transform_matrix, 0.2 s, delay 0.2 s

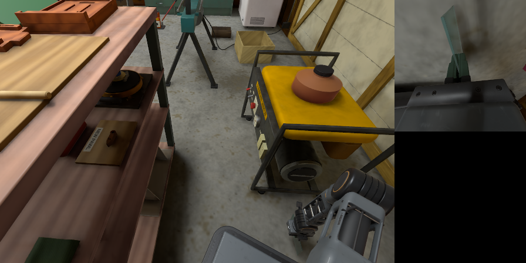R 419 -113 87, 8 -19 -98, 37 -91 20, 2. Base. Head 28 48. Camera 9 204 1042, 59 31 -74, 47 -88 0
matrix: 0.925 0.372 0.077 0.419 0.380 -0.906 -0.186 -0.113 0.001 0.201 -0.980 0.087; gripper: 0.002
base: 0.000 0.000 0.000
head: 0.490 0.838

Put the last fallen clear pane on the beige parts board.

matrix: 0.925 0.373 0.072 0.418 0.380 -0.908 -0.176 -0.111 -0.001 0.190 -0.982 0.086; gripper: 0.000
head: 0.489 0.838
